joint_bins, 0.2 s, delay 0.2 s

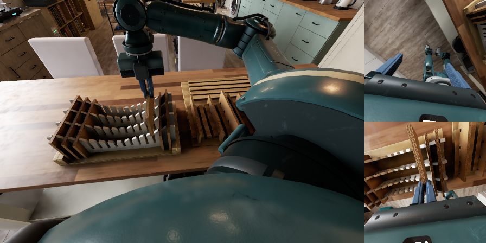R joints 91 56 -76 112 96 -103 96, 413 -242 185, -1 0 -100, -63 -78 0, 7. L joints 125 62 -90 123 121 -106 65, 318 243 295, 0 0 -100, 0 -100 0, 110. Torso joints 456. Base. Head -46 49. Camera 84 -56 466, 46 -47 -75, -72 -70 0

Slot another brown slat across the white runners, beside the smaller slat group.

123 129 126 130 123 133 128 0 128 128 128 128 128 128 128 255 128 128 128 128 128 128
